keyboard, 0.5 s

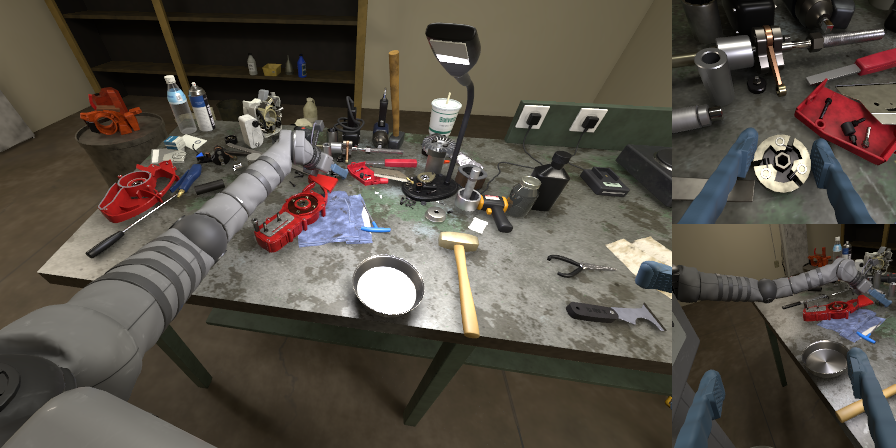R 305 245 123, -83 33 45, 48 0 88, 124. L -4 506 809, 42 66 62, 82 0 -57, 54. Camera 532, 0 68 73, 100 0 0

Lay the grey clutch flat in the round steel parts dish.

R> a19 f21 w108 k10 e21 l5 x18 L> d6 r77 s54 e4 x10
